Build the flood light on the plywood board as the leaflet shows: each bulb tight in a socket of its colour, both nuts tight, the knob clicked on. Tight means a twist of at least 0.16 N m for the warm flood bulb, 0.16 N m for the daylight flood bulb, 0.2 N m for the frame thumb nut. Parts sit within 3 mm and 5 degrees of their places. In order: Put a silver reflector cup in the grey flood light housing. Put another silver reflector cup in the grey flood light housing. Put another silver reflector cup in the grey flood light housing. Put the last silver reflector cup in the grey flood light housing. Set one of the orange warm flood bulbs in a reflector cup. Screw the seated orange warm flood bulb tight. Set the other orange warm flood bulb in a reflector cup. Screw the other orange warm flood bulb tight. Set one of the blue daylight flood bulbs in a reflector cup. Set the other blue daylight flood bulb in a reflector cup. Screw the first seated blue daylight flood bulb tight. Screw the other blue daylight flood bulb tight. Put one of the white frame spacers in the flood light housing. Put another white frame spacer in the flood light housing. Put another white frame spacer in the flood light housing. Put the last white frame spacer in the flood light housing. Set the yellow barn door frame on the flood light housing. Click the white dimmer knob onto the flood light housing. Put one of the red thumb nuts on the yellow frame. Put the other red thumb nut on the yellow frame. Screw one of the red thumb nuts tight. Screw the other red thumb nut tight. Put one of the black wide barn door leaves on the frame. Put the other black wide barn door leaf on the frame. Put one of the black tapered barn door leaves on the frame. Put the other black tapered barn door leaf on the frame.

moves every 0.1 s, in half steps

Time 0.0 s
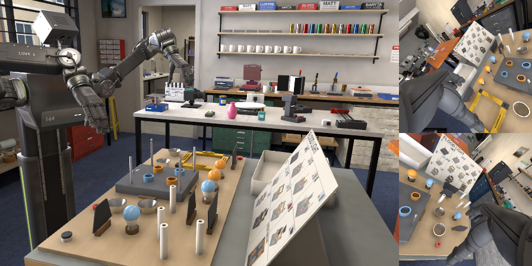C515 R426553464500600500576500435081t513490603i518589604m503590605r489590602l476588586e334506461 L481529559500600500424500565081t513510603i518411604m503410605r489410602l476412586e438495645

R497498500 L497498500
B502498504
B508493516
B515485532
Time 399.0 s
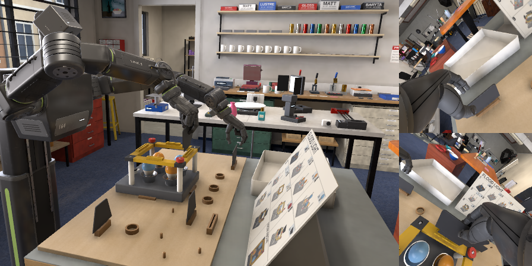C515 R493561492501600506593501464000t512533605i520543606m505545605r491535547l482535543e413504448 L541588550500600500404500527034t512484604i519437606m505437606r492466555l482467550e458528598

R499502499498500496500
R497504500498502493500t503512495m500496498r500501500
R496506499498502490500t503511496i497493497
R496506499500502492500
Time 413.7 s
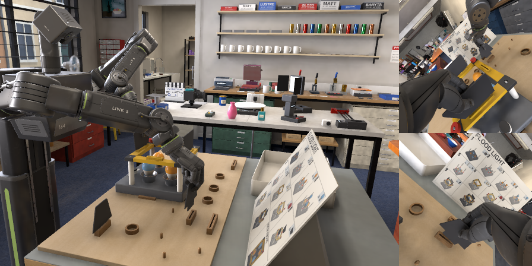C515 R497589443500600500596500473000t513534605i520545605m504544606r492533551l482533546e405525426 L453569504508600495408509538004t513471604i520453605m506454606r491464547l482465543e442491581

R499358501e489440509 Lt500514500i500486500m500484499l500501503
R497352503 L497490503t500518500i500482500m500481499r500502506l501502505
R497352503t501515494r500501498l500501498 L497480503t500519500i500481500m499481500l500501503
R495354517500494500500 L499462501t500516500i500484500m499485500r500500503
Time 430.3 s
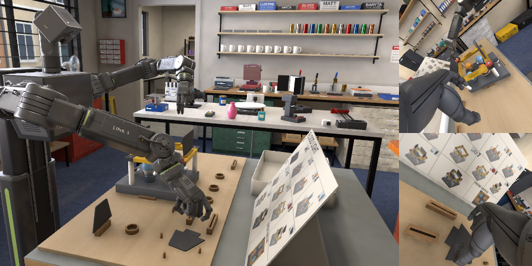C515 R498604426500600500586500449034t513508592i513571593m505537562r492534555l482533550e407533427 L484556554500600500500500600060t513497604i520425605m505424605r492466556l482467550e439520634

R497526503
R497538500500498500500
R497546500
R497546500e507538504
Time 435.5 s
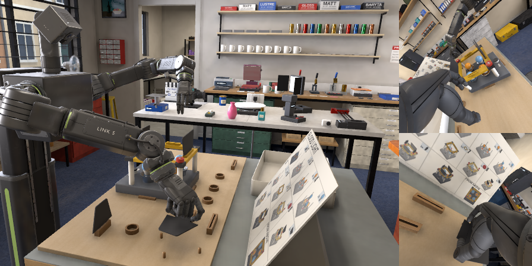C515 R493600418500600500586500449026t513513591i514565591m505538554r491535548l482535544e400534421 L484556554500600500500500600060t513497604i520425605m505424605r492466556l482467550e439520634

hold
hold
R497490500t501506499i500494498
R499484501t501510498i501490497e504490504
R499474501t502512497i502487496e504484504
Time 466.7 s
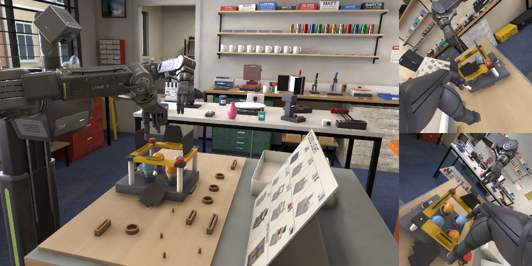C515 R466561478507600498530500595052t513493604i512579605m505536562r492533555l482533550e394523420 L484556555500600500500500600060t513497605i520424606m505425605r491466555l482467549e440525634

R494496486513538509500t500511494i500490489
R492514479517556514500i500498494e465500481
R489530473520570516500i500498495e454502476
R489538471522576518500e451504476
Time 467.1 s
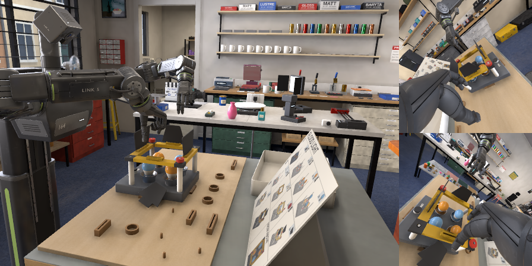C515 R465563475500600506559495581034t513508607i513572595m505536562r492533555l482533550e389523417 L484556555500600500500500600060t513497605i520424606m505425605r491466555l482467549e440524634

R489542471525576518500t499495491e453508478
R489542471525576518500t499497491
R488542472525576518500t499502493
R488542472525578518500t500502500i500498500
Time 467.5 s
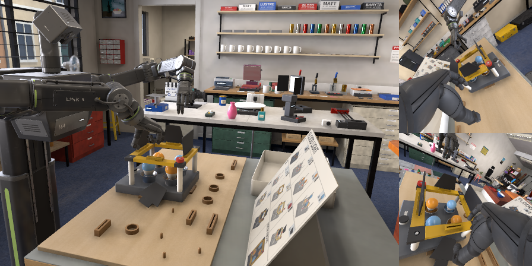C515 R463571470495598522588494547035t513506595i513571593m505536562r492533555l482533550e381524413 L484556555500600500500500600060t513497605i520424606m505425605r491466555l482467549e440524634

R488542472525578518500t500505501i500494499m500500498r500501498l501500499
R488542472525576518500t500501499i500499500m499500500r500501500l501500501e470500491
R488544472523576519500t500503499i500498500m500500499l501500500
R486544474523574519500t500499497i500504500m500500501r500500501l500500501
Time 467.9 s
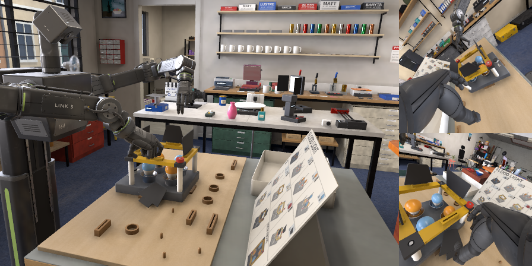C515 R462578466498593537600501504031t513509595i513568593m505536562r492534555l483533550e375524411 L484556555500600500500500600060t513497605i520424606m505425605r491466555l482467549e440524634

R488548475522572518500t500499497
R486552476522570518500e493530493
R488558478520568516500
R488566478519566515500
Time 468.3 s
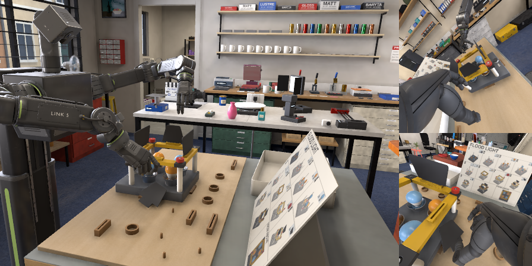C515 R460587462505588547593513466034t513508592i513571593m505536562r492534555l482533550e373528410 L484556555500600500500500600060t513497605i520424606m505425605r491466555l482467549e440524634

R489580479517560514500
R491592483516550512500
R492588488512534508500
R494574495506520503500
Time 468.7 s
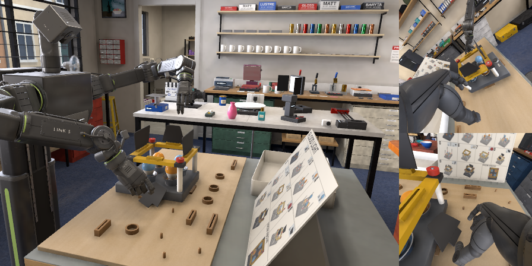C515 R459601459513584552580523444034t513508592i513571593m505536562r492534555l482533550e375534409 L484556555500600500500500600060t513497605i520424606m505425605r491466555l482467549e440524634

R496548499
R497526500500504500500
R497510500
hold
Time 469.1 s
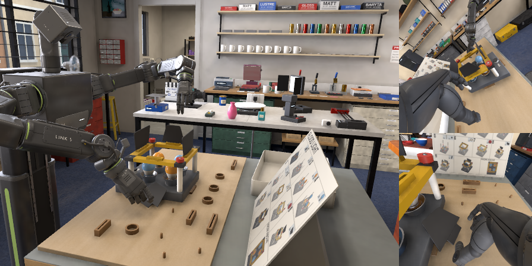C515 R459606459514584552578523442034t513508592i513571593m505536562r492534555l482533550e376537410 L484556555500600500500500600060t513497605i520424606m505425605r491466555l482467549e440524634

hold
hold
R502506504
R503514508497500500500
R506522514494500500500e530504509
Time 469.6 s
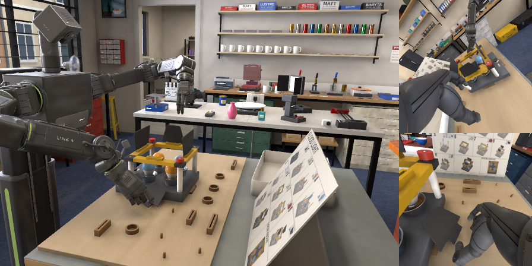C515 R460608460514584552578523442034t513508592i513571593m505536562r492534555l482533550e377538410 L484556555500600500500500600060t513497605i520424606m505425605r491466555l482467549e440524634

R506528517e534504510
R505528518496502499500
R503526517
R502522515
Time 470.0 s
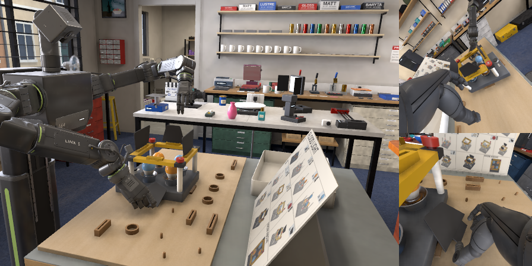C515 R461612462514586550578521441034t513508592i513571593m505536562r492534555l482533550e382539411 L484556555500600500500500600060t513497605i520424606m505425605r491466555l482467549e440524634

R500518511
R500512508
R500508506
R499506504
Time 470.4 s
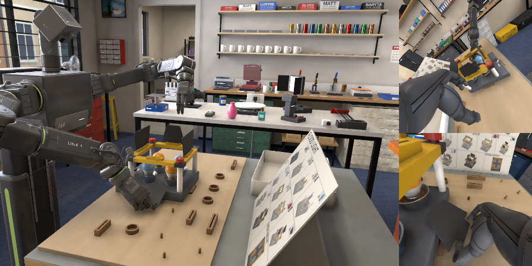C515 R461614464515586549578521440034t513508592i513571592m505536562r492534555l482533550e383540412 L484556555500600500500500600060t513497605i520424606m505425605r491466555l482467549e440524634

hold
hold
Rt500503498i500497500
Rt500505498i500494500
Rt500505499
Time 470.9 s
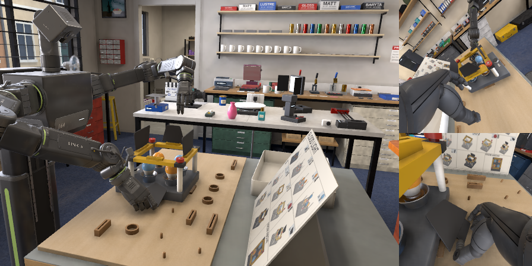C515 R461615464515586549578520440029t513511590i513567591m505536562r492534555l482533550e384541412 L484556555500600500500500600060t513497605i520424606m505425605r491466555l482467549e440524634

Rt500505500
Rt500502500i500499500
Rt500503500i500497500m500500499r500500499l500500499
Rt501504499i501496499m500500497r500500497l500500498
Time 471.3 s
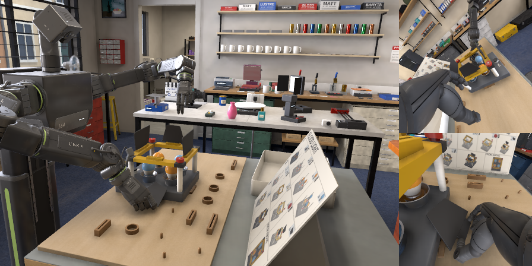C515 R461615464515586549578521441027t513513591i513567591m505536562r492534555l482533550e384541412 L484556555500600500500500600060t513497605i520424606m505425605r491466555l482467549e440524634

Ri501495499
Rm500500497l501500498
Rm500500497r500500498l501500498
Ri500496500r500500498
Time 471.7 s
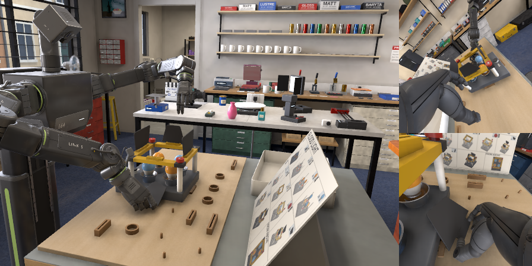C515 R461615464515586549578521441026t514513590i514566590m505536558r492534552l483533547e384541412 L484556555500600500500500600060t513497605i520424606m505425605r491466555l482467549e440524634

Rm500500497r500500498l500500498
hold
Rm500500498r500500498l500500498
hold
hold
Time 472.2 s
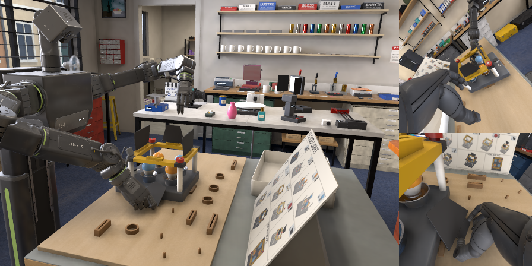C515 R461615464515586549578521441025t514514591i514566591m505537555r492534549l482533545e384541412 L484556555500600500500500600060t513497605i520424606m505425605r491466555l482467549e440524634

R499496499
R497492497m500501499r499501499l500501499
R497488494
R494486492
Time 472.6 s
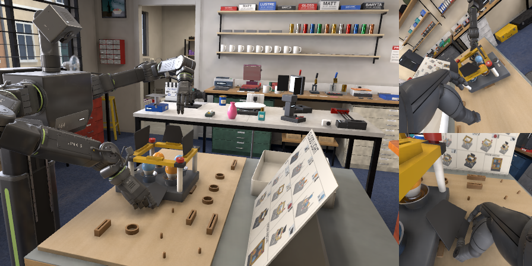C515 R461614463515586550578521441026t514514590i513566591m505537554r491535548l482534544e383540412 L484556555500600500500500600060t513497605i520424606m505425605r491466555l482467549e440524634

R494484489
R492480482
R491476475
R488474469
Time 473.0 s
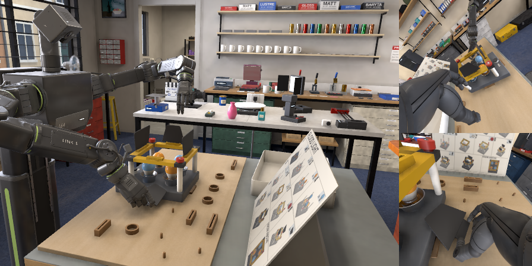C515 R460610460515586549578521441026t514514590i513566591m505537554r491535548l482534544e380539411 L484556555500600500500500600060t513497605i520424606m505425605r491466555l482467549e440524634

R487476466
R487474466
R487472466
R489466471
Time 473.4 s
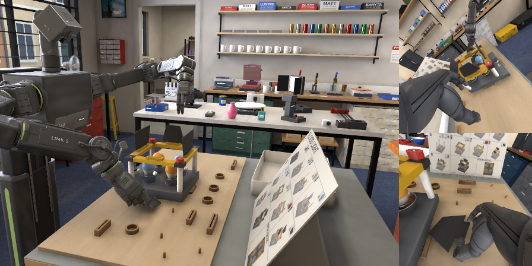C515 R458606454515586550578521441026t514514590i513566591m505537554r491535548l482534544e374537409 L484556555500600500500500600060t513497605i520424606m505425605r491466555l482467549e440524634

R491460475t499504499i501495499r500501500
R492454479
R494450483e476480497
R494450489
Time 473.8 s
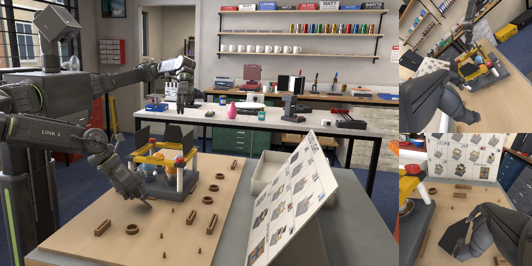C515 R457599451515586550578521441023t513515590i514563591m505537554r491535548l482534544e369535408 L484556555500600500500500600060t513497605i520424606m505425605r491466555l482467549e440524634

R494458492
R496470496t501503500i500497500
R497482497t501499501i500499501m500499508r500498507l500499506
R499490499t501502501i500496501
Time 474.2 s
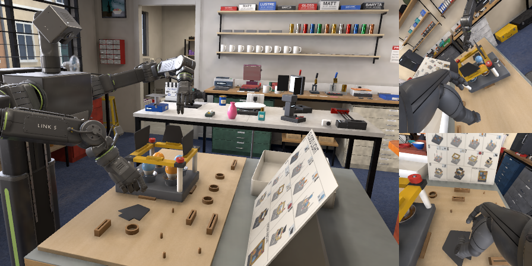C515 R457594450515586550578521441018t514518590i514560591m505536558r491534551l482533546e367533408 L484556555500600500500500600060t513497605i520424606m505425605r491466555l482467549e440524634

Rt500503501i500496501
Rt500504500i500496500
Rt501504500i501495500
Rt501503500i501495500
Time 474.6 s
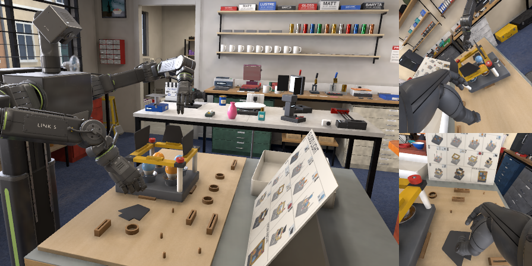C515 R457594450515586550578521441011t514522591i515555591m505536562r491533555l482533550e366533408 L484556555500600500500500600060t513497605i520424606m505425605r491466555l482467549e440524634

Rt500503500
Rt500503500i500495500
Rt500503500i500495500
Rt500503500i500495500
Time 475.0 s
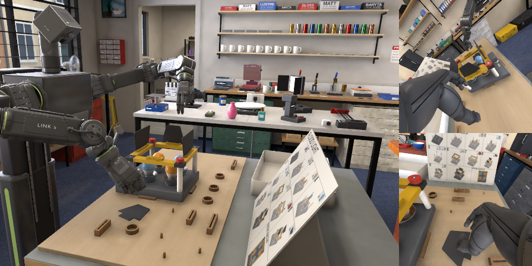C515 R457594450515586550578521441006t514525591i515550592m505536562r491533555l482533550e366533408 L484556555500600500500500600060t513497605i520424606m505425605r491466555l482467549e440524634

Rt500503500i501495500
Rt500503500i501495500
Rt500504500i501495500
Rt500502500i500499500
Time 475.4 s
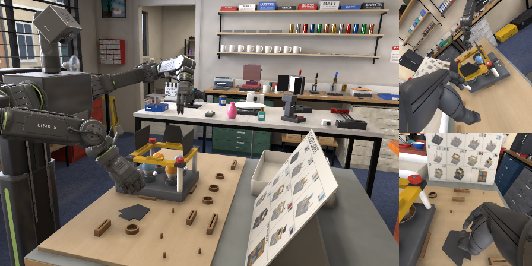C515 R457594450515586550578521441000t515529591i516543592m505536562r491533555l482533550e366533408 L484556555500600500500500600060t513497605i520424606m505425605r491466555l482467549e440524634

R496500502496500502500t500495500i498511500
R493502499489498503500t500489500i498517500
R489504498479496505500t499484501i498520500
R486506495471496508500t498483502i498519501
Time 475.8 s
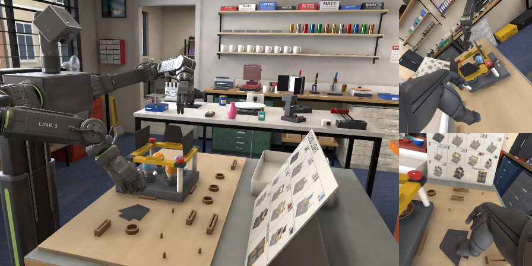C515 R456594449513588545578519440015t514520591i514558592m505536562r491533555l482533550e367533408 L484556555500600500500500600060t513497605i520424606m505425605r491466555l482467549e440524634

R483508495465496508500t498489501
R481508494461494510500t499493500
R481510494461494510500
R480510495459494511500
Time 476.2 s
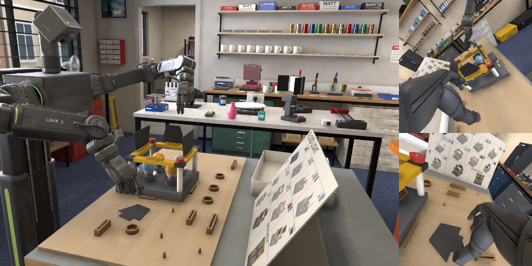C515 R453596447507597523579509440033t513508592i513571593m505536562r491533555l482533550e370532409 L484556555500600500500500600060t513497605i520424606m505425605r491466555l482467549e440524634

R480514495461494510500e536502509
R480522495461494510500
R484528496468496508500
R489532498480498506500
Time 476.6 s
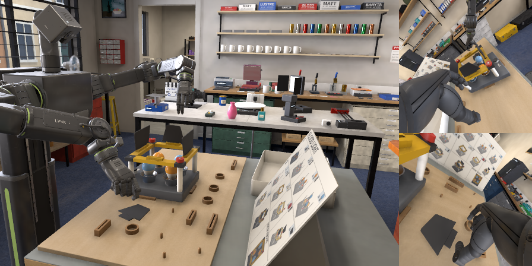C515 R450600446501600503581501441034t513508592i513571593m505536562r491533555l482533550e376532410 L484556555500600500500500600060t513497605i520424606m505425605r491466555l482467549e440524634

R493528499
R496520499496500502500
hold
hold
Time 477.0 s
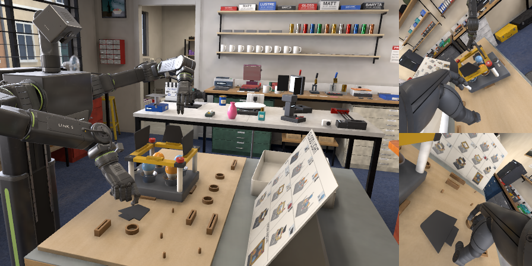C515 R450604445500600500581500441034t513508592i513571593m505536562r491533555l482533550e378533410 L484556555500600500500500600060t513497605i520424606m505425605r491466555l482467549e440524634

R499500501
hold
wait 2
R497508500
R497518500
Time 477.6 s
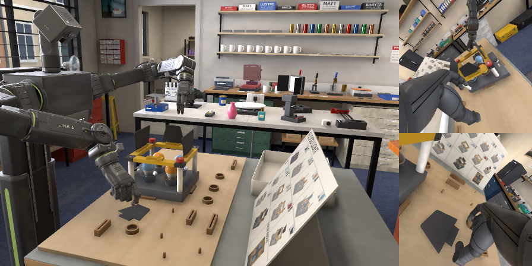C515 R450604445500600500581500441034t513508592i513571593m505536562r491533555l482533550e378533411 L484556555500600500500500600060t513497605i520424606m505425605r491466555l482467549e440524634

R499534501500498500500
R499542501
R497546503
R499544501
